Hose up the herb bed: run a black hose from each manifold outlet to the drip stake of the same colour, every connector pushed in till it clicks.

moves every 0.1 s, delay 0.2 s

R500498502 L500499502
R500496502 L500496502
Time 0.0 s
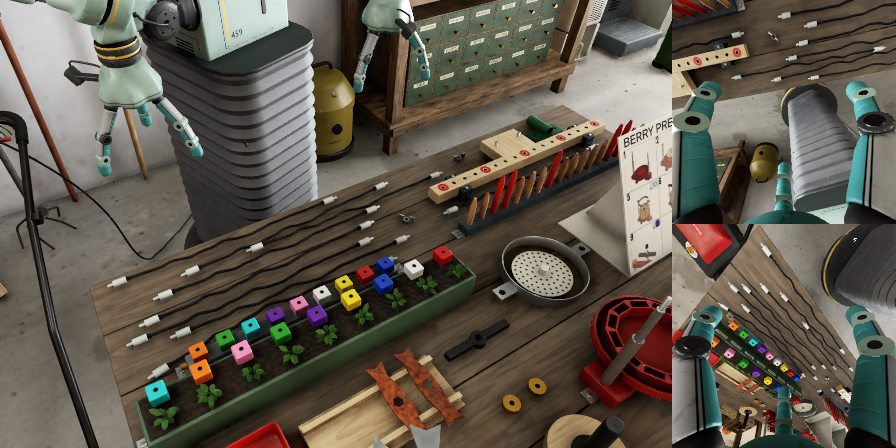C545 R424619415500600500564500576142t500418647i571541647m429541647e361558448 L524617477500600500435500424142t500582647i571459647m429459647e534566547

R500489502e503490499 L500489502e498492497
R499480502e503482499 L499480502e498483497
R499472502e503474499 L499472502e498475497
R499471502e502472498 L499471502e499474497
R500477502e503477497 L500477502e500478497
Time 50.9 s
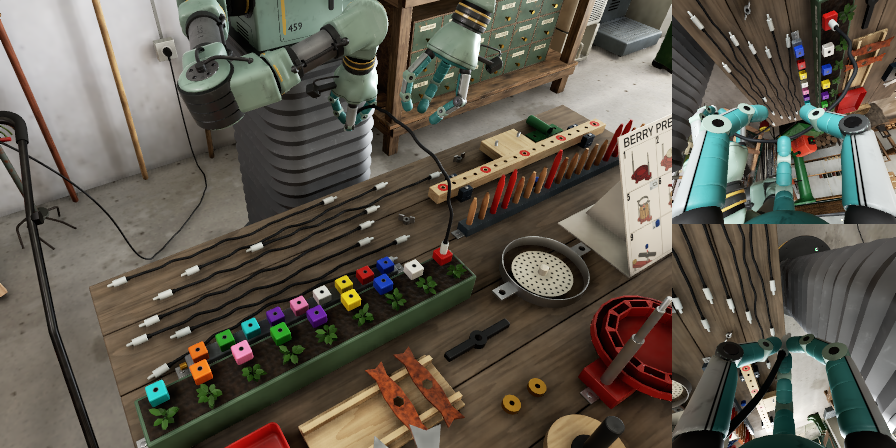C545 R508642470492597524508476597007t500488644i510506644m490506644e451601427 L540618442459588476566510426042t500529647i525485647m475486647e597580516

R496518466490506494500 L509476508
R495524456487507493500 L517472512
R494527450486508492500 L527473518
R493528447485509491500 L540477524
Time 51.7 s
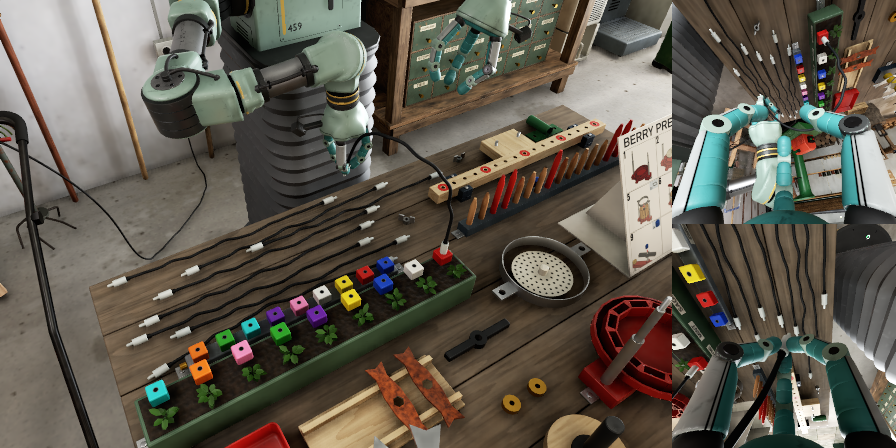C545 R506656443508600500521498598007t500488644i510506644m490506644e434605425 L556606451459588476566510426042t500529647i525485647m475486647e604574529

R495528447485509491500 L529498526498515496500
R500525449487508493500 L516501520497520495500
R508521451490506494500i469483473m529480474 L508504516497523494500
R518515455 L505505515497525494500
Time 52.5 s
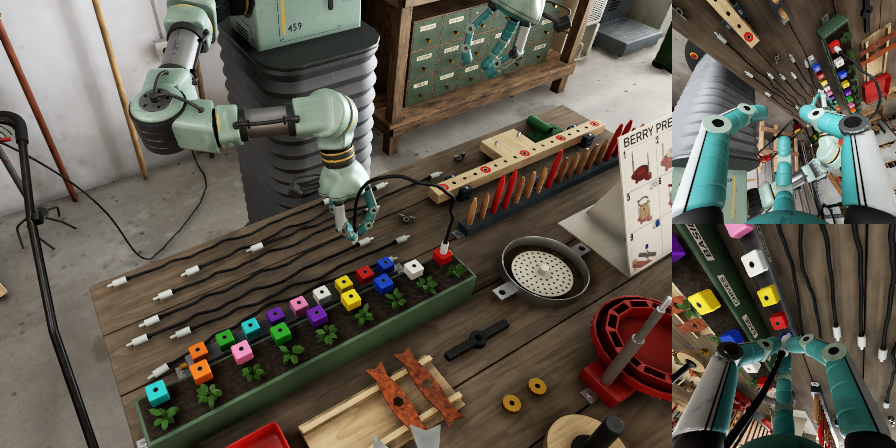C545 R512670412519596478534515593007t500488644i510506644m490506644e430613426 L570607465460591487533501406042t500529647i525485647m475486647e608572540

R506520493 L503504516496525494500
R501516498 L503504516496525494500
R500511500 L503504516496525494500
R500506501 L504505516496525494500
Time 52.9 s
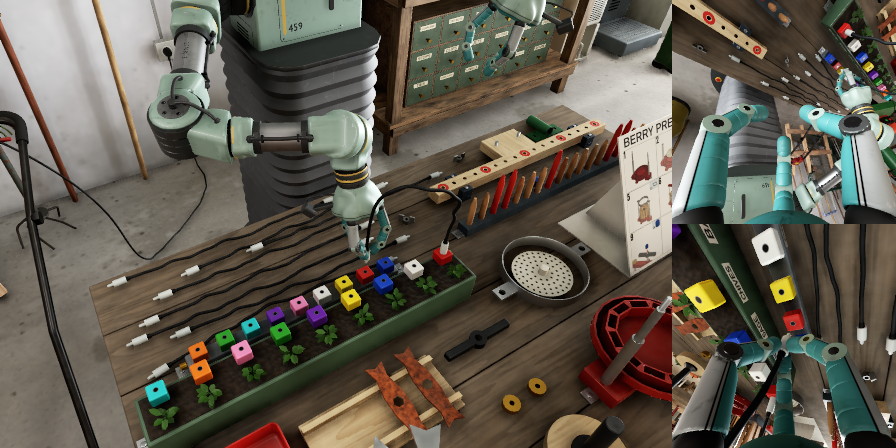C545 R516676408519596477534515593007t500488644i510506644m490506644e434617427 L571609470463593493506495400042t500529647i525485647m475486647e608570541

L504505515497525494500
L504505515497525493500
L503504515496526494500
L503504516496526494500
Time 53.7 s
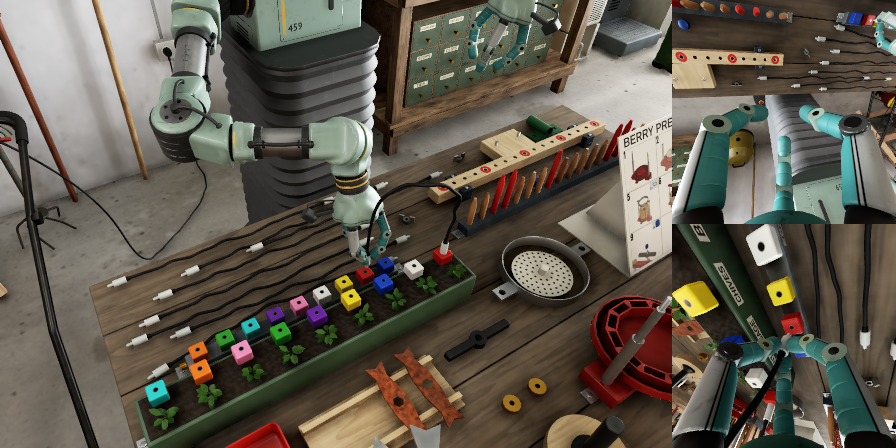C545 R516678408519596477534515593007t500488644i510506644m490506644e434618428 L575613479475597502452490413042t500529647i525485647m475486647e609567545

L504504516497525494500
L503504516497525494500
L503504516496525494500
L503505516496525494500
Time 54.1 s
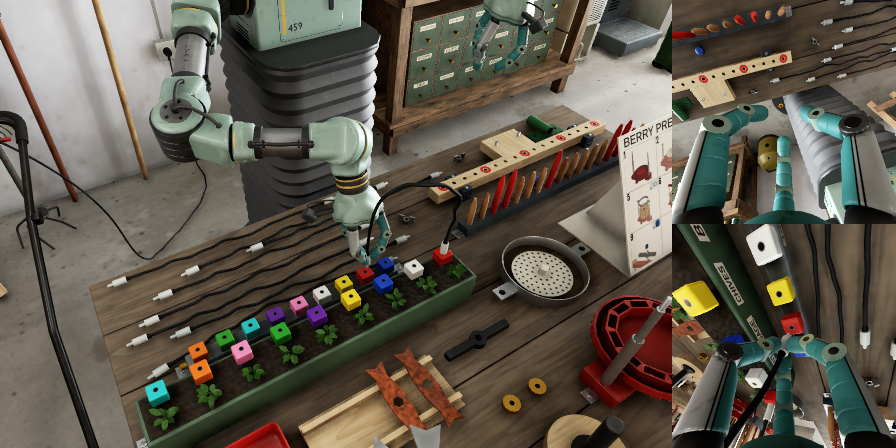C545 R516678408519596477534515593007t500488644i510506644m490506644e434618428 L576614484482598504430490429042t500529647i525485647m475486647e609566548

L504505516496525494500
L504505516496525494500
L504504516496526494500
L503505516496526494500
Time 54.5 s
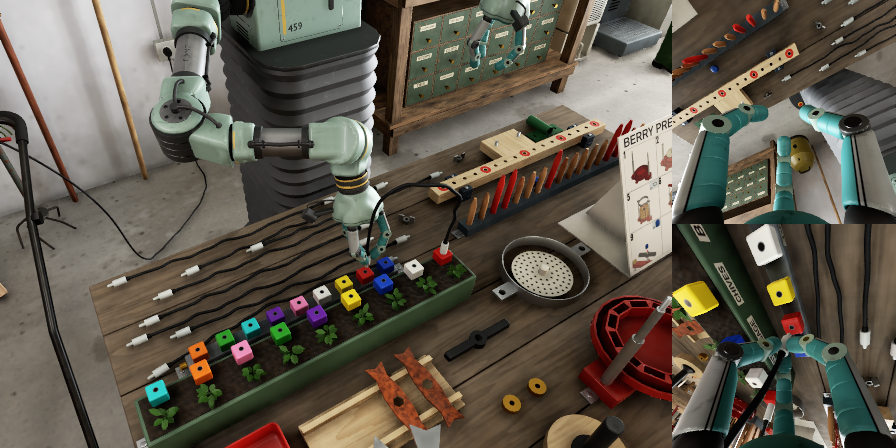C545 R516678408519596477534515593007t500488644i510506644m490506644e434618428 L578616488489599504415493448042t500529647i525485647m475486647e610566551

L504504516496525494500
L503504515497523494500
L503503512497519495500
L501502509498514496500
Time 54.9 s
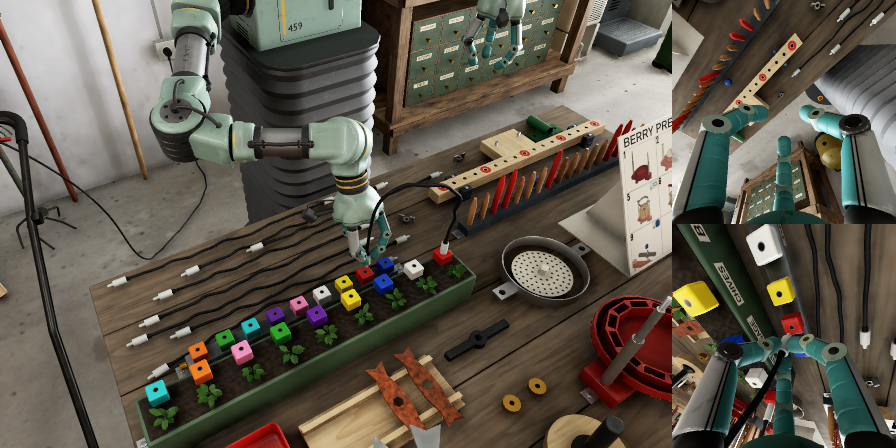C545 R516678408519596477534515593007t500488644i510506644m490506644e434618428 L580618493497600501403497477042t500529647i525485647m475486647e611565557

L500501505499508498500
hold
hold
hold
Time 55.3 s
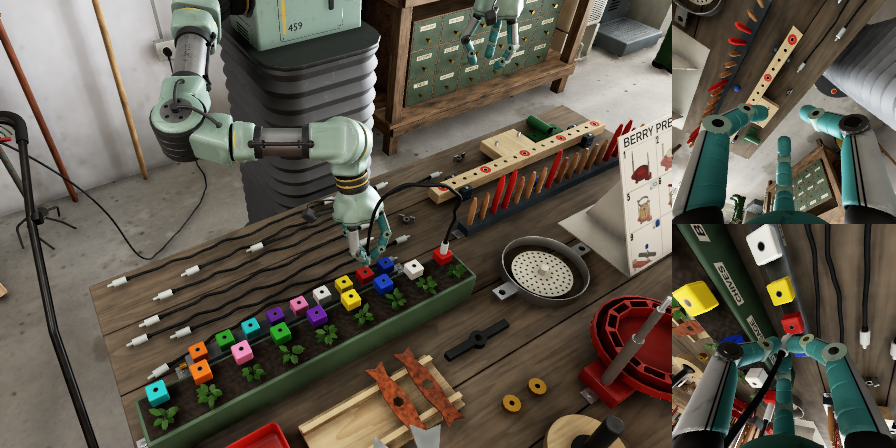C545 R516678408519596477534516593007t500488644i510506644m490506644e434618428 L580619495500600500401500489042t500529647i525485647m475486647e611565559

hold
hold
hold
L498498500
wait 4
R498501501500500501500
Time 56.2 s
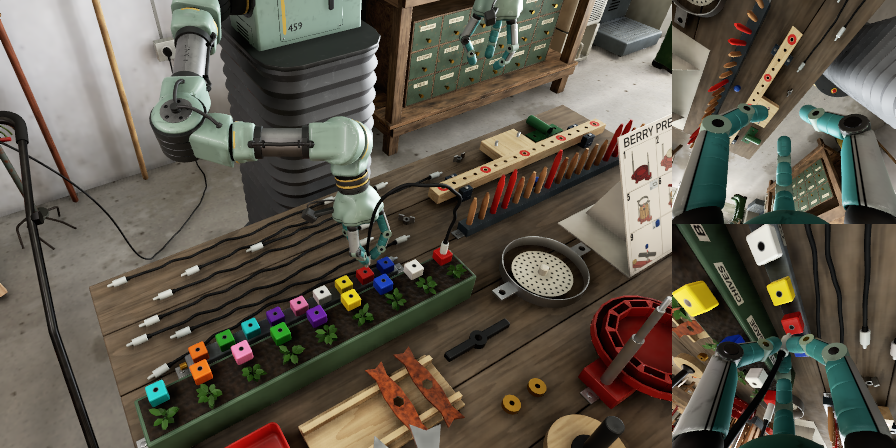C545 R516678408519596477534515593007t500488644i510506644m490506644e434618428 L580619495500600500401500489042t500529647i525485647m475486647e611565559

R498503500
R498506500500500502500
R499508500
R499509501
R499509501
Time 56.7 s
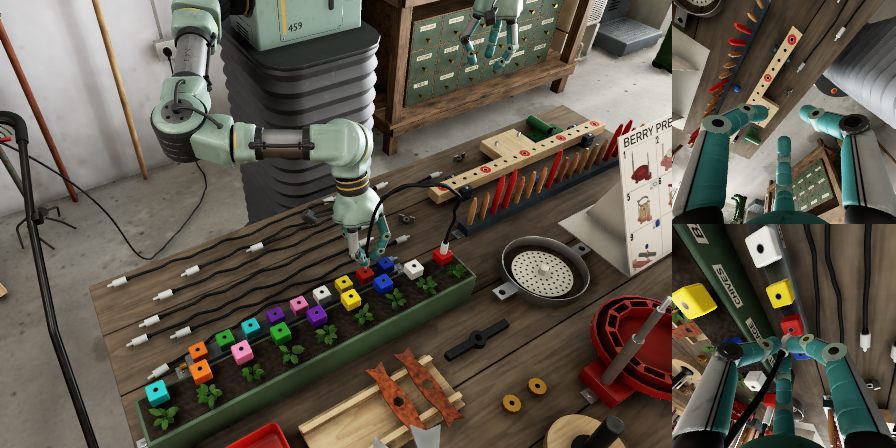C545 R516680408517596477534516593007t500488644i510506644m490506644e435619428 L580619495500600500401500489042t500529647i525485647m475486647e611565559

R499508501
R499506501
R499504501
hold
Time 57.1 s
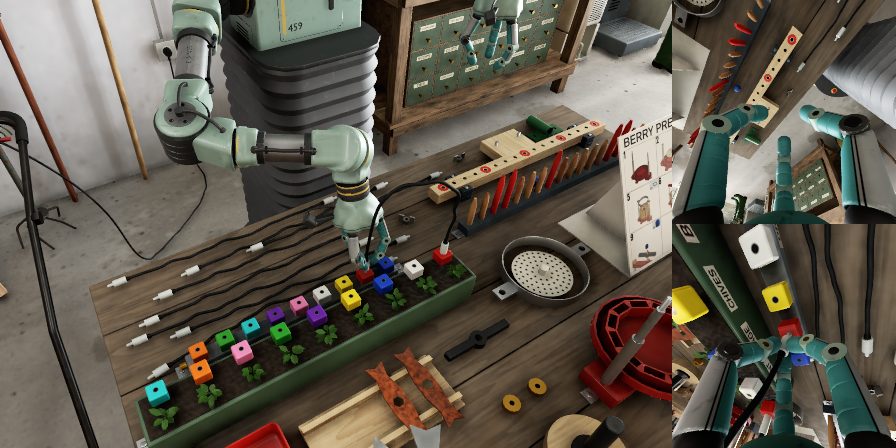C545 R516682408517596477534516593007t500488644i510506644m490506644e435620428 L580619495500600500401500489042t500529647i525485647m475486647e611565558

hold
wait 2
R499503500
R499504500
R498506500
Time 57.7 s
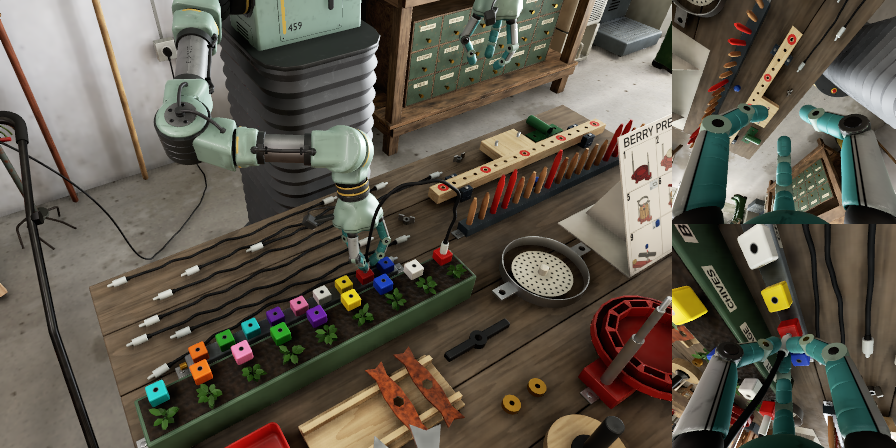C545 R516682408517596477534516593007t500488644i510506644m489506644e435620428 L580619495500600500401500489042t500529647i525485647m475486647e611565558

R498508501
R498510501
R498510501
R498510501
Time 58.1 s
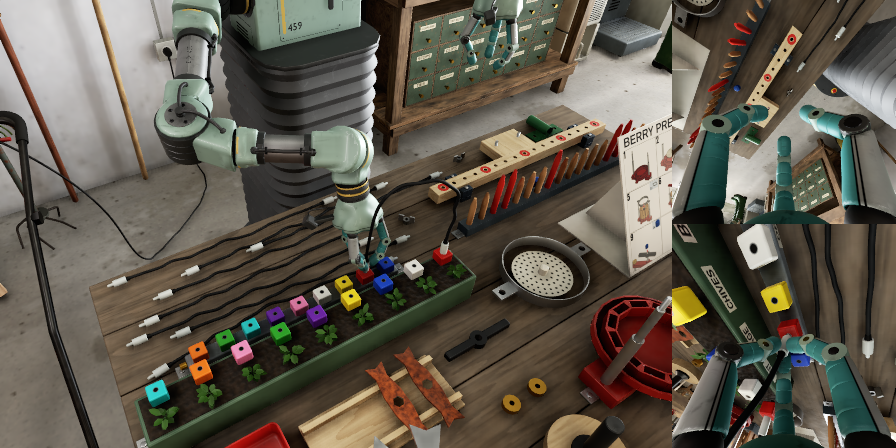C545 R516683408517596477534516593007t500488644i509506644m489506644e435621429 L580619495500600500401500489042t500529647i525485647m475486647e611565558

hold
hold
R498511500t500525483i471483474m531483473
R498513501
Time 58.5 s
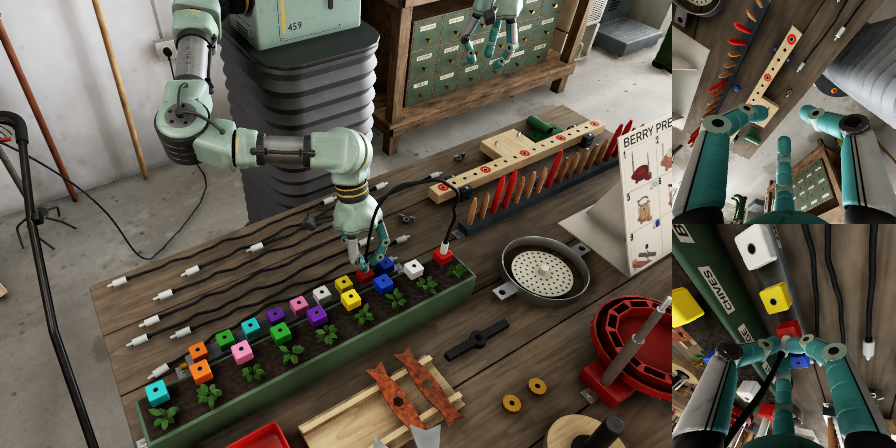C545 R516684408518596476534517593007t500488644i509506644m489505644e435621429 L580619496500600500401500489042t500529647i525485647m475486647e611565558

R498514501
R498515501
hold
hold
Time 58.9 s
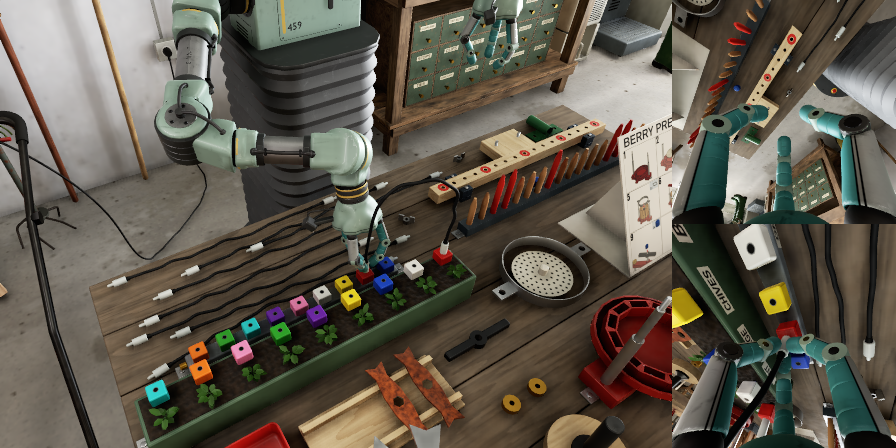C545 R516684408518596476534517593007t500488644i510506644m490506643e435622429 L580619496500600500401500489042t500529647i525485647m475486647e611565558

R498512500
L499499500
hold
hold
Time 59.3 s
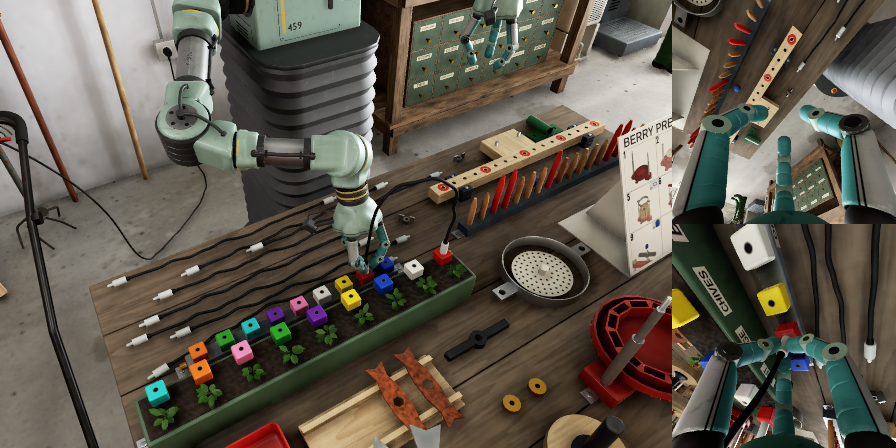C545 R516685408518596477534516593007t500488644i510505644m490506643e435622429 L580619496500600500401500489042t500529647i525485647m475486647e611565558

R498509501
R498507501
R498504500
R498500500
R499498500
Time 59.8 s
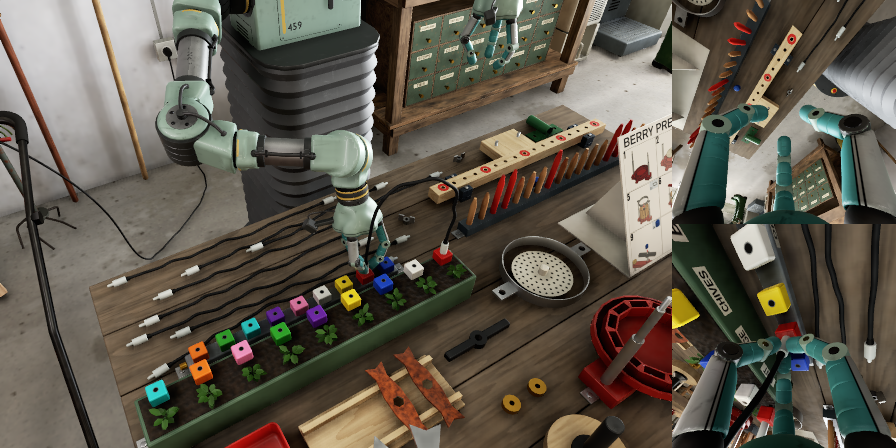C545 R516685408517596477534516593007t500488644i510506644m490506643e435622429 L580619496500600500401500489042t500529647i525485647m475486647e611565558

R499497500
hold
hold
hold
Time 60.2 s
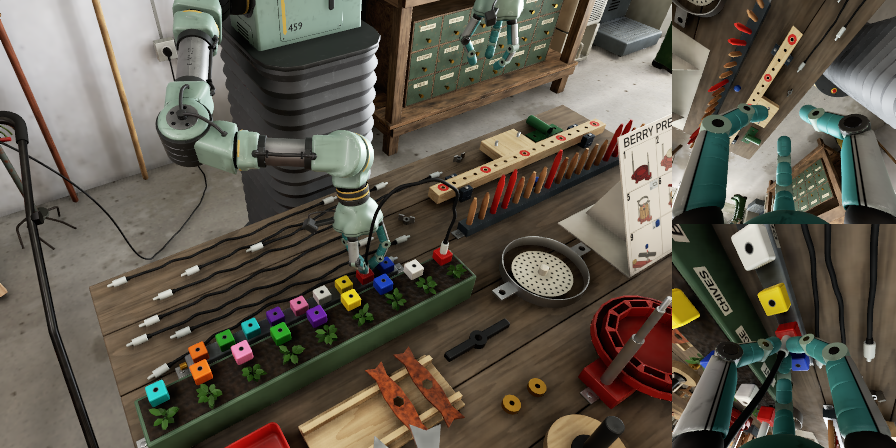C545 R516685408517596477534516593007t500488644i510506644m490506644e436621429 L580619495500600500401500489042t500529647i525485647m475486647e611565558

Rt500513493i483490489m517490489
Rt500499500i499500500m501500500
Rt500499500i501501500m499500500
Rt500498500i502501500m498501500
Rt500497499i502501499m498501499
Rt500493500i506503500m495503500
Rt500493501i508504501m493504501
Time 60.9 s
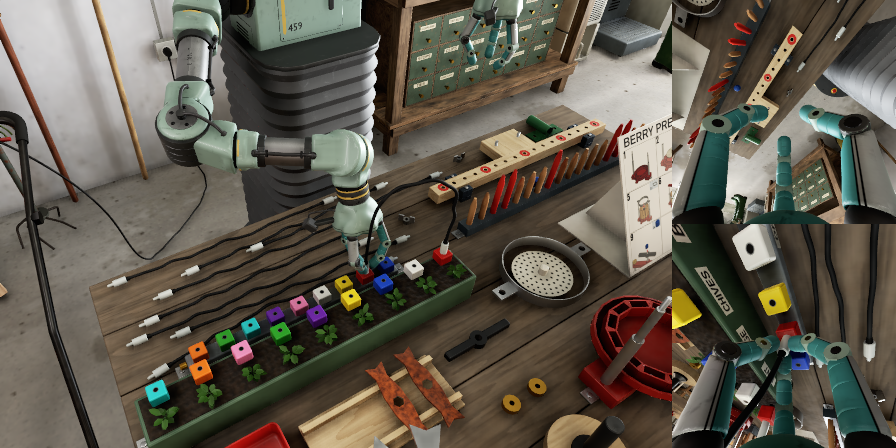C545 R516684408517596477534516593013t500485645i512507645m487508644e435621429 L580619495500600500401500489042t500529647i525485647m475486647e611565559

Rt500494502i507504502m494503502
Rm496502502
Rt500498501
hold
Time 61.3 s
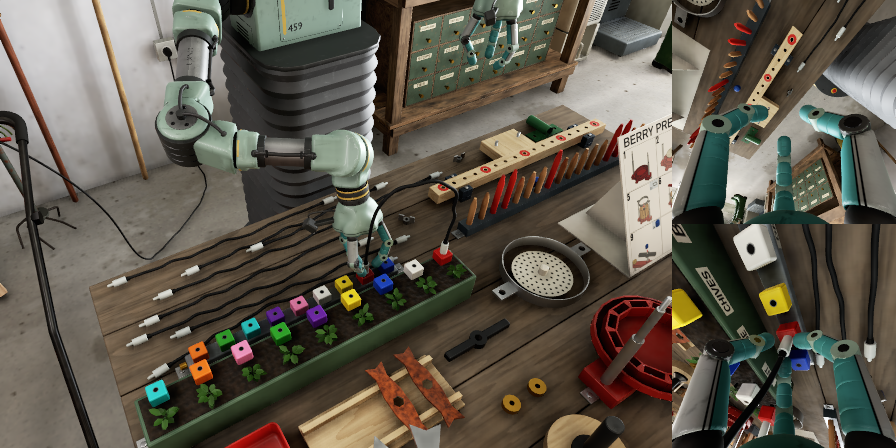C545 R516684408517596477534516593029t500478646i520511646m481511645e435621429 L580619495500600500401500489042t500529647i525485647m475486647e611565559

Rm499500500
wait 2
R498493502 L493502495500504500500t500494500i495503500m505503500
R497487503t500497500i502501500m498501500 L487505488500508500500
R494478507 L477510477500515500500t500494500i495503500m505503500
R489471511 L470514469500520500500t500495500i495503500m505503500
R482467519 L465518463500524500500t500496498i496503498m505503498
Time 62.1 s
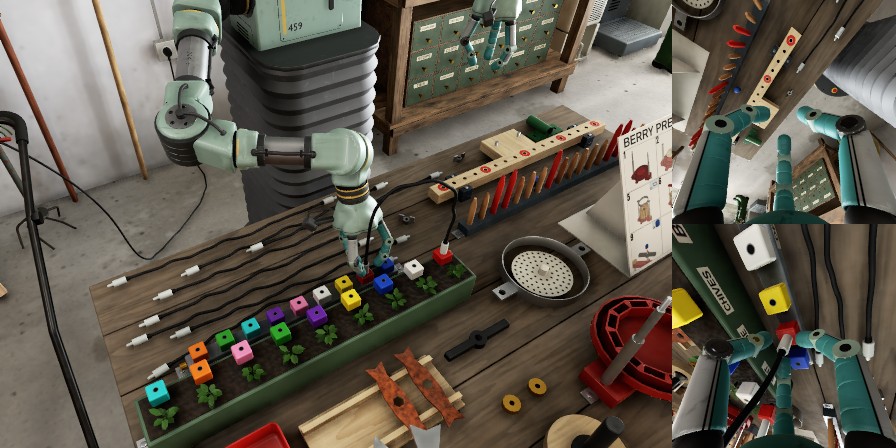C545 R515683408517596477534516593034t500475646i521512646m479512646e435620428 L578620493500600500400500494032t500524647i521487647m479488647e610565555

R476466527 L463519461500526500500t500488495i486509493m515508493
R471464534 L463519460500526500500t500496499i495503498m505503498
R468463538 L463519461499526500500t500492497i490506495m510506495
R467460539 L463518461499526500500t500505503i506496504m493496504
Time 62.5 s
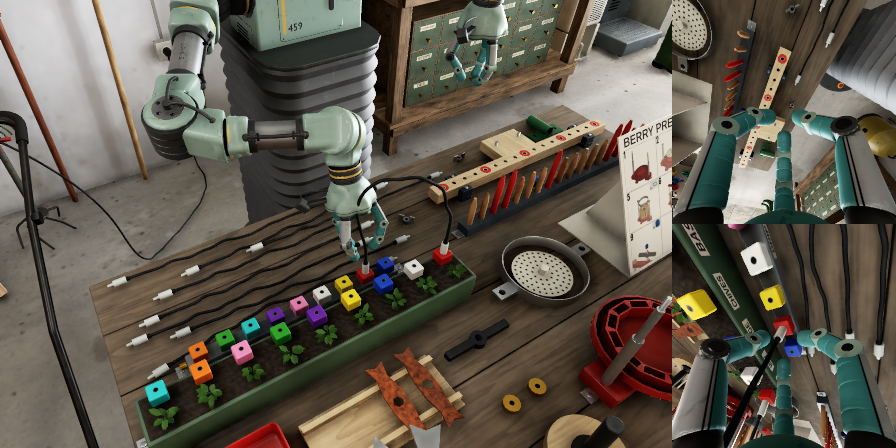C545 R510673414517596477534516593036t500473646i522513646m478513646e428614427 L568626482500600501402500519011t500515644i512493643m489494643e606566539

R465459539 L463519461499526500500
R463458535501499500500 L463519460500526500500
R459458528501496501500 L463519460500526500500m497498501
R454460514501492501500 L463519460500526500500t500501500
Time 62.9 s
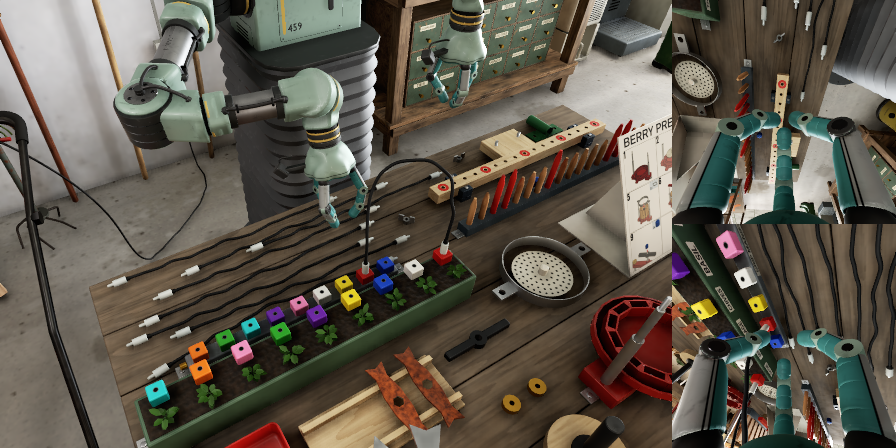C545 R500661426517596477534516593036t500473646i522513646m478513646e419607426 L557632469500600500411500545018t500517646i515491646m485492646e599568523

R449461501501488502500 L463519461499526500500
R446461491501485502500 L463519461499526500500
R444462487501483502500 L464519461499526500500
R445461485501483502500 L464518461499526500500
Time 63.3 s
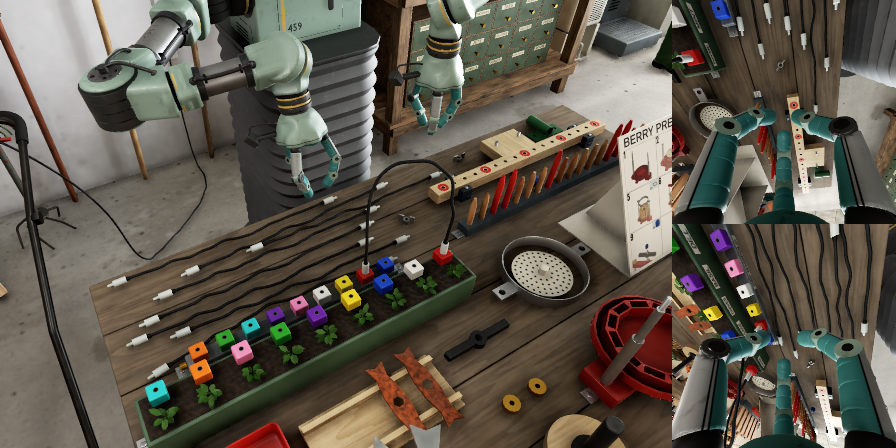C545 R486649430518596479526516595036t500473646i522513646m478513646e404599429 L546638456500600501427500568022t500519647i516490647m484491647e588571509

R445462485501483502500 L464519461499526501500
R445461485501483502500 L464519462499526501500
R446463486500483502500 L466518463500525500500
R453467488500485502500 L470516468500522500500
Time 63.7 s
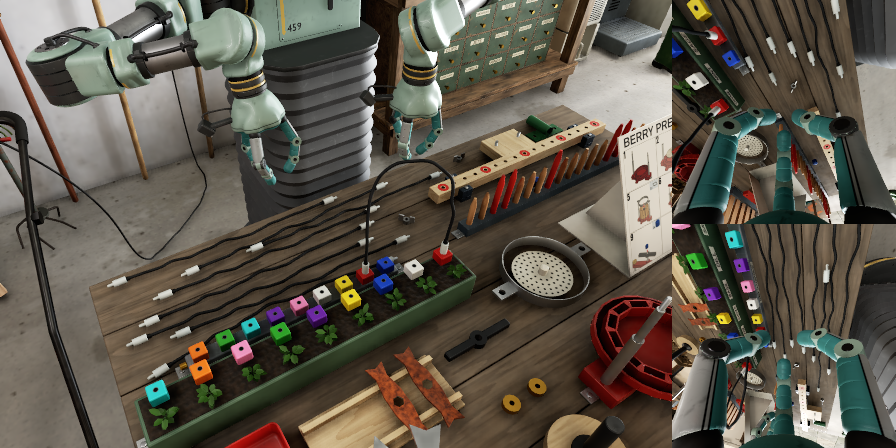C545 R468637425520597483508515598036t500473646i522513646m478513646e385592436 L534644444500600500449500586022t500519647i516490647m484491647e576575497

R463474491500488502500 L476512475499518500500
R478483495 L485507485
L494503493499506500500
hold
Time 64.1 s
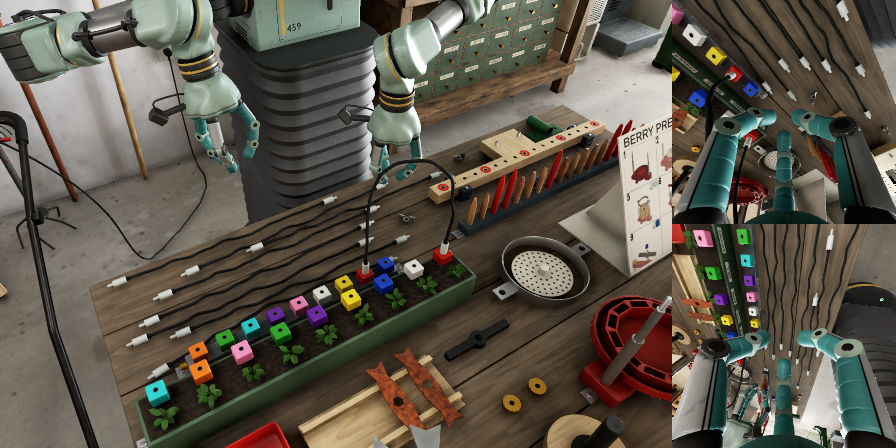C545 R454628420520597487492515599036t500473646i522513646m478513646e375589444 L525650433500600500470500596022t500519647i516490647m484491647e565578490

R500498502
hold
hold
L499498502
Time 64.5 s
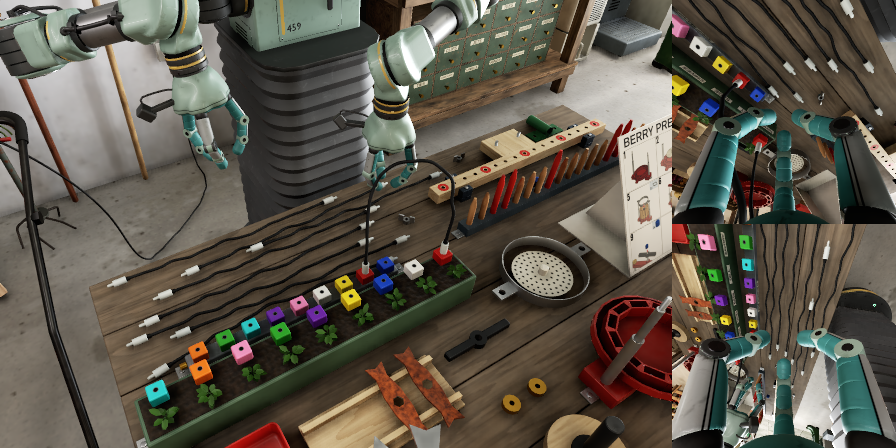C545 R452627420520597487490515598036t500473646i522513646m478513646e375588444 L524650432500600500474500596022t500519647i516490647m484491647e564578489

hold
L501498503
R502498502
hold
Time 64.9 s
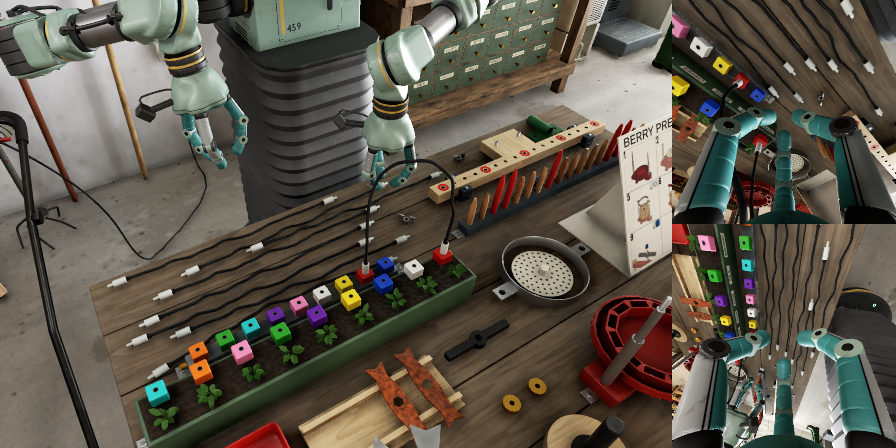C545 R452627420520597487490515598036t500473646i522513646m478513646e375588444 L524650432500600500474500596022t500519647i516490647m484491647e564578489

hold
hold
hold
B500497500
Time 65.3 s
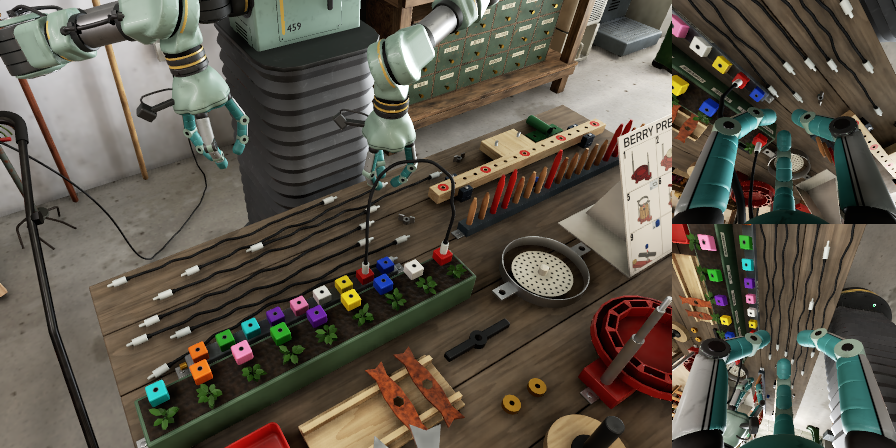C545 R452627420520597487490515598036t500473646i522513646m478513646e375588444 L524650432500600500474500596022t500519647i516490647m484491647e564578489

B500488500
B500475500
B500462501
R494501498 B500452501
B499446501
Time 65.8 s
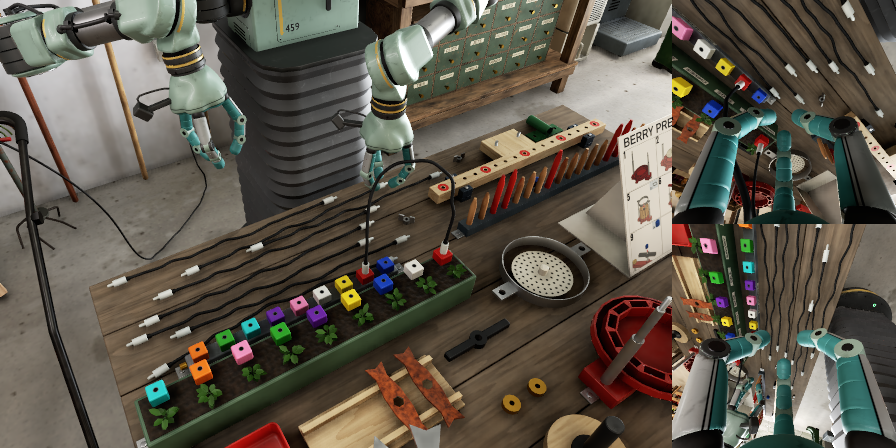C545 R449626418519597487490515598036t500473646i522513646m478513646e368588440 L520650430500600499473500596022t500519647i516490647m484491647e557578485

B499444500
B500447500
B500454500
B500464501
